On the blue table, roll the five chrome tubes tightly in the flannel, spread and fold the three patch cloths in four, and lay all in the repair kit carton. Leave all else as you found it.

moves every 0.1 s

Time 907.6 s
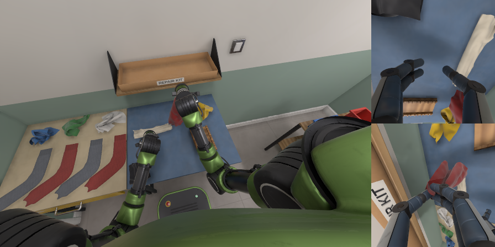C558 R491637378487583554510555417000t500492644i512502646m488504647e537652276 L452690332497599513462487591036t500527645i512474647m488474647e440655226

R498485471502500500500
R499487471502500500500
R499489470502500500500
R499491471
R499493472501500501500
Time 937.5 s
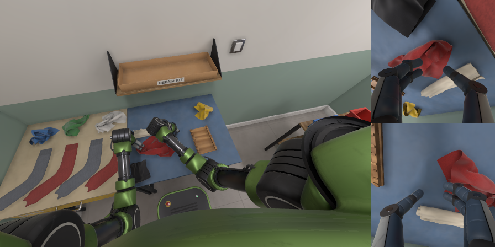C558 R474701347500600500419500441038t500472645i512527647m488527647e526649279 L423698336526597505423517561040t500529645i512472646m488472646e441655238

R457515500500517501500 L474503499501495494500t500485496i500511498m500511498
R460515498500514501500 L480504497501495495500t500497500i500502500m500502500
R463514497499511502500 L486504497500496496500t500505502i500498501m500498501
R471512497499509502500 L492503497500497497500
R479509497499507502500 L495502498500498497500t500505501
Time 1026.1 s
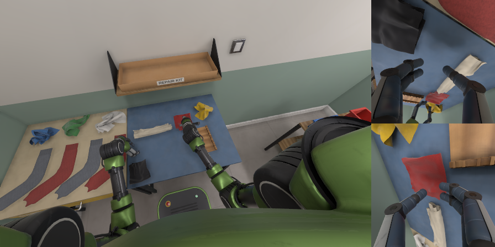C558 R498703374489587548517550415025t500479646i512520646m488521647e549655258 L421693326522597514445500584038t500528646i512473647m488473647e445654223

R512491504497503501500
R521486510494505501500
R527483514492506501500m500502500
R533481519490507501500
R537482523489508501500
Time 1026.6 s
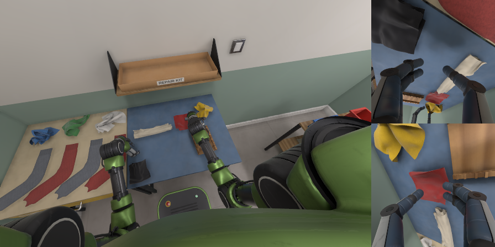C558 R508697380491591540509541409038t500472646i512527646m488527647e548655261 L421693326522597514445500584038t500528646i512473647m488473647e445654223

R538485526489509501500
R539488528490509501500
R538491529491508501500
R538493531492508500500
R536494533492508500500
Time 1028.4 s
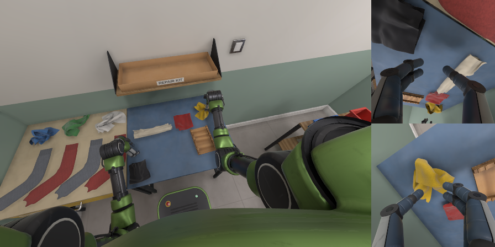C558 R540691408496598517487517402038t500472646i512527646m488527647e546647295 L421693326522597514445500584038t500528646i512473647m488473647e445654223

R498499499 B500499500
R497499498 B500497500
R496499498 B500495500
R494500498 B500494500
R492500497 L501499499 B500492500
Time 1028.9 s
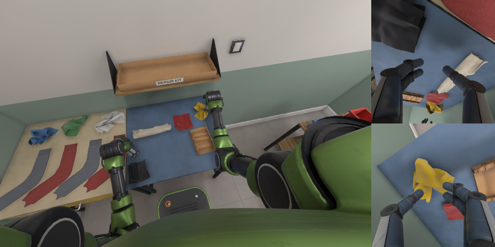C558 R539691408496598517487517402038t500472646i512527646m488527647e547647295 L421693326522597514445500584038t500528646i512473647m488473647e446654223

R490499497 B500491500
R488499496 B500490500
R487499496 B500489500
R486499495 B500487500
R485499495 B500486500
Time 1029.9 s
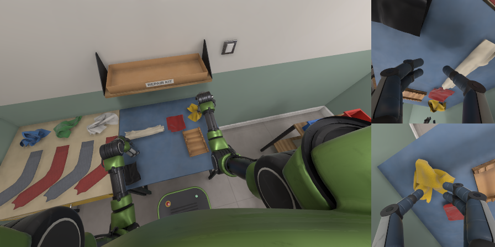C558 R525692401496598517488517402038t500472646i512527646m488527647e543649290 L422694322522597514445500583038t500528646i512473647m488473647e447655219

R480499494 B500483500
R480499494 B500483500
R480500494 B500483500
R481500494 B500483500
R481499494 B500484500
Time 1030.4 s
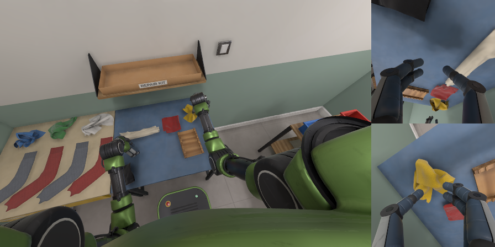C558 R516693401496598517488517402038t500472646i512527646m488527647e540649291 L421694323521597514445500583038t500528646i512473647m488473647e447656220

R482499495 B500485500
R482499495 B500485500
R482499495 B500486500
R484499495 B500487500
R485499496 B500488500
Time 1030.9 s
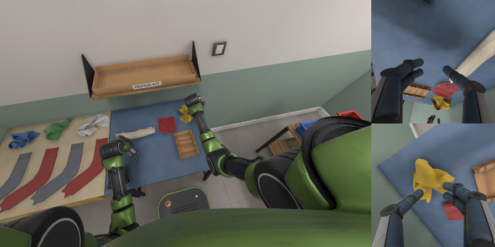C559 R510695396496598517488517402038t500472646i512527646m488527647e540651289 L424696321521597514444500583038t500528646i512473647m488473647e450658217

R487499496 B500489500
R488499496 B500490500
R490499497 B500492500
R492499497 B500493500
R493499497 B500495500
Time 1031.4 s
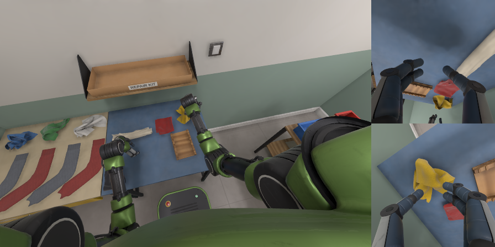C558 R504693401496598517487517402038t500472646i512527646m488527647e536649294 L422695327522597514445500584038t500528646i512473647m488473647e447656224

R495500497 B500496500
R497500498
hold
hold
hold
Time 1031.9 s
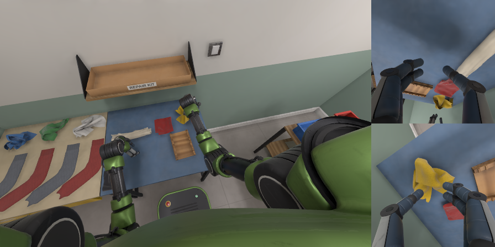C558 R502694400496598517487517402038t500472646i512527646m488527647e536649294 L422695327522597514445500584038t500528646i512473647m488473647e446656223

hold
hold
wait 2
R500498499e499505501 L500499499e499506502
Re499509502 Le499510503
Re499513503 L500498499e499515504
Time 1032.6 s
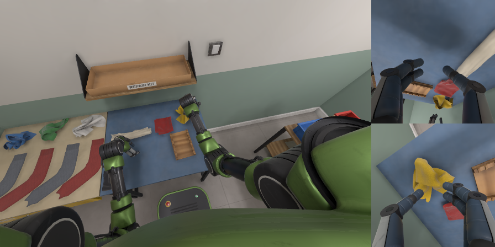C558 R502693400496598517487517402038t500472646i512527646m488527647e536650294 L422694327522597514445500584038t500528646i512473647m488473647e446657224

Re499515503 Le498517505
Re499518504 Le498520506
Re498520504 Le497523508
Re498521505 Le497525509
Re498522506 Le497526510
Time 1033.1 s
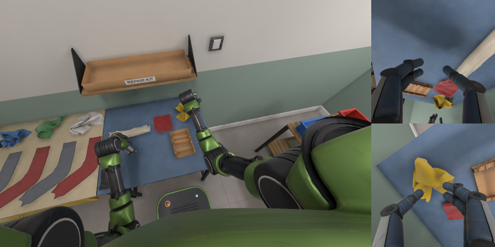C558 R506684397496598517487517402038t500472646i512527646m488527647e539649292 L425685323521597514445500583038t500528646i512473647m488473647e450657222

Re497522506 Le496526511
Re497522507 Le496526511
Re497522507 Le496526512
Re497522508 Le496526513
Re497520508 L501500499e496525513
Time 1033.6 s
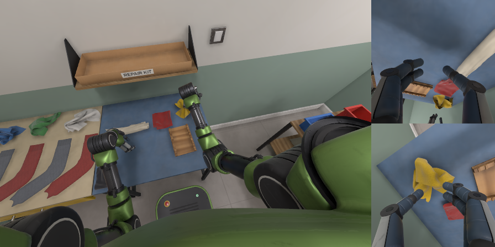C557 R502670402496598517488517402038t500472646i512527646m488527647e535646299 L422672328521597514445500583038t500528646i512473647m488473647e445655231

Re497518507 Le496522513
Re497515507 Le496519511
R501500499e498512505 Le497515510
Re498509504 L500500499
hold
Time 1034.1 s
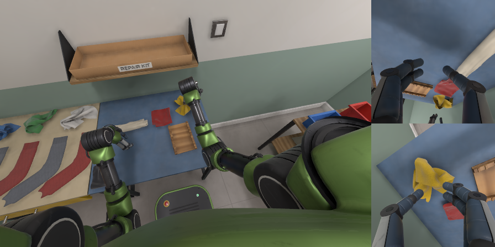C558 R501666399496598517488517402038t500472646i512527646m488527647e533648299 L421667325521597515444500583038t500528646i512473647m488473647e443658233

hold
hold
hold
R501500500 L505501504
R501500502500499500500 L510500510500500501500
R502500504499498500500 L517500519500501502500
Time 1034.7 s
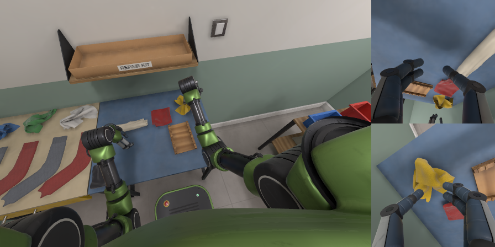C558 R501665400496598517488517402038t500472646i512527646m488527647e533647300 L422666327521597514444500583038t500528646i512473647m488473647e443658234

R503500506498498499500 L522500526500501502500
R503500507498497499500 L526501531500501503500
R503500507498497499500 L529501534500501503500
R504500507499497499500 L530500535500502503500
R504499508499497499500 L530500536500502503500
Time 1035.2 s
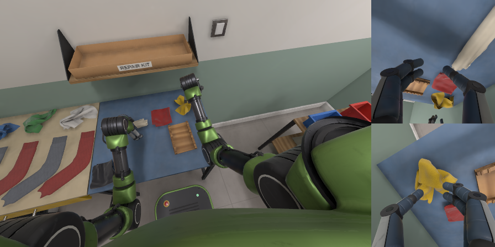C558 R502665403497599514493514401038t500472646i512527646m488527647e533645303 L433667340517598513446498584038t500528646i512473647m488473647e442657244

R504500508498497499500 L530501536500501503500
R504500508498497499500 L531501536500501503500
R504501508498497499500 L530501536500501503500
R503500508498497500500 L530501536500502503500
R503500508498497500500 L530501536500502503500
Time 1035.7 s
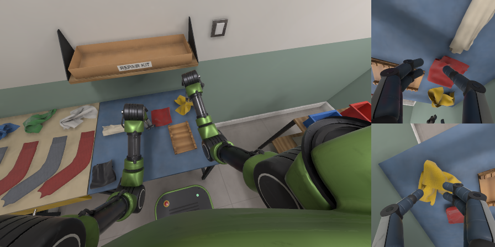C559 R504665406497599512497511401038t500472646i512527646m488527647e533643307 L444667355513598512448497585038t500528646i512473647m488473647e444654259

R504500508498497499500 L530501536500502503500
R504500509498497499500 L529502536499502502500
R504501509498497499500 L529502536499503502500
R503501509498496499500 L528502537500503502500
R503501509498496499500 L529502537500503502500
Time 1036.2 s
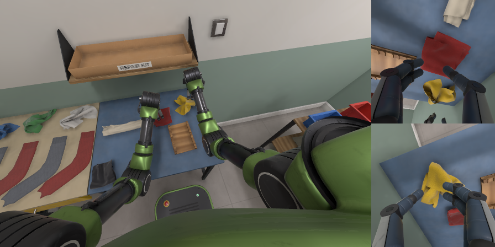C559 R505666411498600507502508400038t500472646i512527646m488527647e533640311 L458669373509599510451496587038t500528646i512473647m488473647e450648273

R504501510498496499500 L529503536500503502500
R504502510498497500500 L528503536500503502500
R504500512499497500500 L527503535500503502500
R505500515499498500500 L524505536500502502500
R501504504500500500500 L497503500499500500500 B500500500
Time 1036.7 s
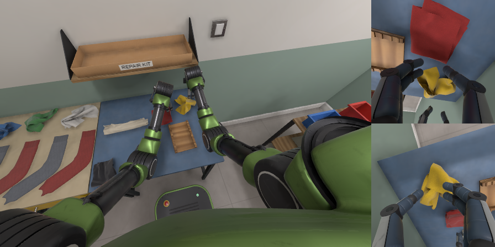C558 R510665414499600505507505400038t500472646i512527646m488527647e536635316 L474667389506599509456495590038t500528646i512473647m488473647e459637290

B501500500
R501503503499501500500 L487503486500499499500
B500500500
R501503504
R501504504499500500500 L501503504
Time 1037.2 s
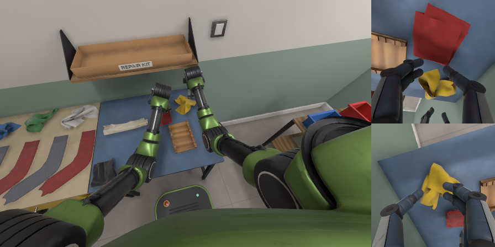C558 R503665411499600505506505400038t500472646i512527646m488527647e528636313 L464667383507599509456495590038t500528646i512473647m488473647e449640284

hold
hold
R501501497
R502501491
R503501485
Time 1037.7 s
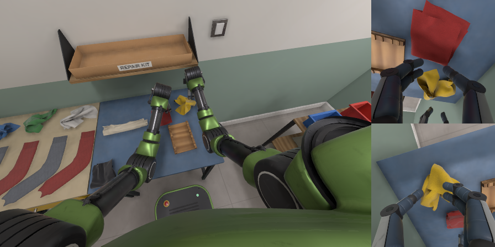C558 R506669413499600504507504400038t500472646i512527646m488527647e533639314 L467670386507599509454495589038t500528646i512473647m488473647e454642284

R504500481
R504498482
R503499486
hold
hold
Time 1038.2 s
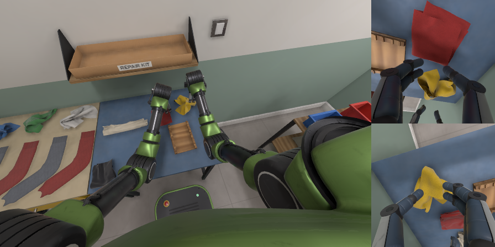C558 R507669406499600504507504400038t500472646i512527646m488527647e534642308 L467670385507599509454495589038t500528646i512473647m488473647e454642284

hold
hold
hold
hold
hold
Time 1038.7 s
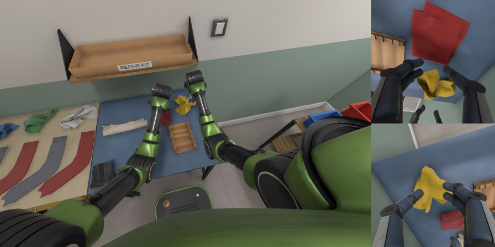C559 R508669406499600504507504400038t500472646i512527646m488527647e534642308 L467670384507599509454495589038t500528646i512473647m488473647e454642283

R502501498t500501500i500499500m500499500
R504502498500501500500
R508505498499502500500
R510506498499503500500
R512509498498503499500
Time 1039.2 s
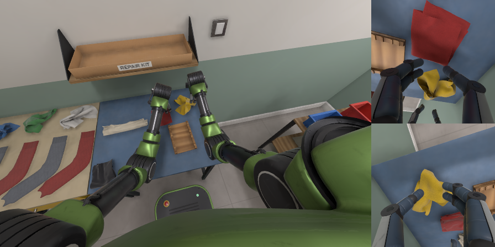C559 R509671406499600503506503400036t500473646i512526646m488526647e535643307 L467670384507599509454495589038t500528646i512473647m488473647e454642283

R512510499498504499500
R511512500498505499500
R510514502498506499500
R506514504497506499500
R502514507497506499500
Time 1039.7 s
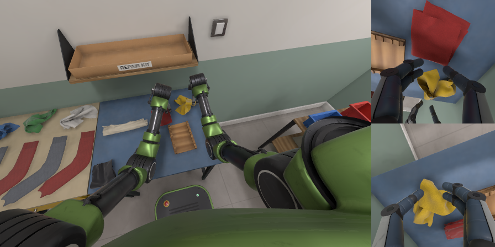C559 R514677406500600499498499400036t500473646i512526646m488526647e536643308 L467670384507599509454495589038t500528646i512473647m488473647e454642283

R499512510496506499500
R498510513496506499500
R495507514495506499500
R493504515494505498500
R490502514493505498500
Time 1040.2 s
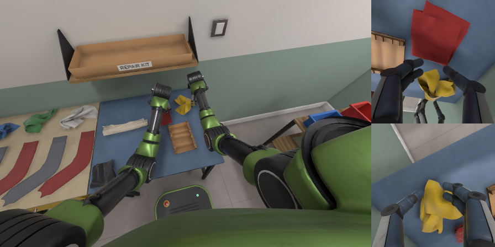C559 R513682412502600492489492401036t500473646i512526646m488526647e534636316 L467670384507599509454495589038t500528646i512473647m488473647e454642283

R489501513493504498500
R489500511493504500500
R489500510492503502500
R490500507492503504500
R491499505492503505500
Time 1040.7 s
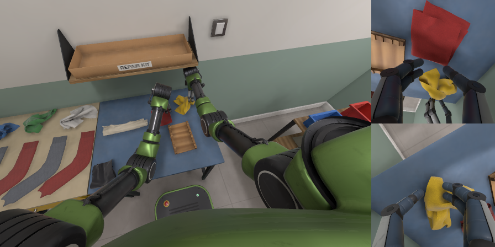C559 R509682417501598481484481403036t500473646i512526646m488526647e530624328 L467670384507599509454495589038t500528646i512473647m488473647e454642283

R492499502493503505500
R494498501495502504500
hold
hold
hold
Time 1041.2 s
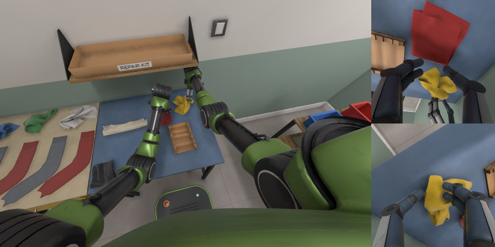C559 R506682418495596473482472406036t500473646i512526646m488526647e529618333 L467670384507599509454495589038t500528646i512473647m488473647e454642283

hold
R499499499500499500500
R498499499499498500500
R497500500499496500500
R497500500499495500500
R497500500499494500500
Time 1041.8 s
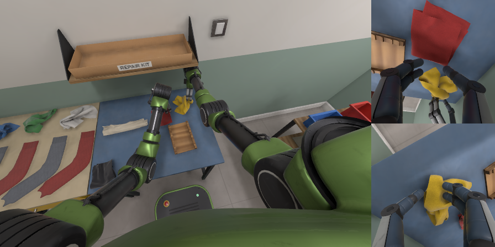C559 R505683418496596471486471405036t500473646i512526646m488526647e529616334 L467670384507599509454495589038t500528646i512473647m488473647e454642283

R496500500499493500500
R496499500499493500500
R496500499499493500500
R498500499499495500500
R498499499499496500500
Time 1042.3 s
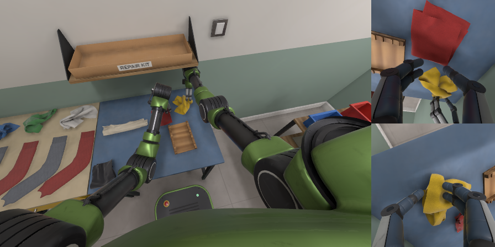C559 R504683419499595469496469405036t500473646i512526646m488526647e528612336 L467670384507599509454495589038t500528646i512473647m488473647e454642283

hold
hold
hold
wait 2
R501499497
hold
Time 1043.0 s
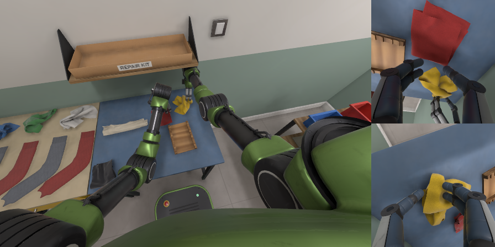C559 R504683419500595468497468405036t500473646i512526646m488526647e527610337 L467670384507599509454495589038t500528646i512473647m488473647e454642283

R501498497
hold
hold
hold
Rt500505500i500497500m500496500
R500499497i500496500m500495500
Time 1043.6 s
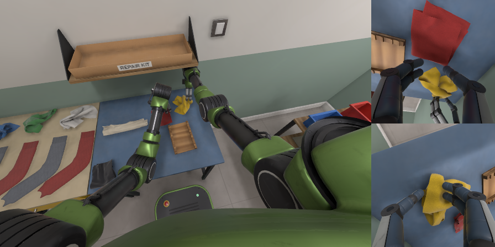C559 R504683419499595468497468405035t500474646i512526646m488525647e527611337 L467670384507599509454495589038t500528646i512473647m488473647e454642283

R500498496t500505500i500496500m500495500
Rt500505500i500496500m500495500
R500498496t500505500i500496500m500495500
Rt500505500i500496500m500495500
R500498496t500505500i500496500m500495500
